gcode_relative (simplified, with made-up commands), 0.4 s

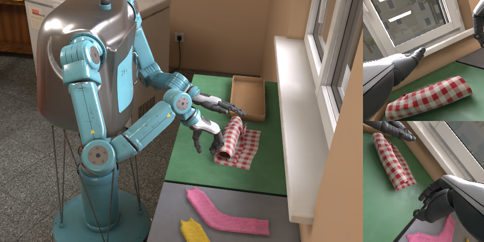R 463 -216 118, -1 0 -100, 95 31 0, 25, tips 15 27 125, 21 67 125, 4 67 125. L 493 -30 98, 44 -38 -82, -88 -2 -47, 28, tips 63 -99 76, 26 -139 102, 5 -145 111. Base. Camera 538 -1365 955, -12 84 -54, 99 16 4

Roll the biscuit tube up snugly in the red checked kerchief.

T1 G91 G1 X0.0 Y0.0 Z0.0 A0.0 B0.0 C0.0 S26.0
T2 G91 G1 X0.1 Y-1.0 Z-11.9 A0.0 B0.0 C0.0 S30.0
T2 M100 (thumb) -1.2 0.6 2.0
T2 M100 (index) 0.0 -3.1 -4.5
T2 M100 (middle) -0.3 -6.1 -6.3
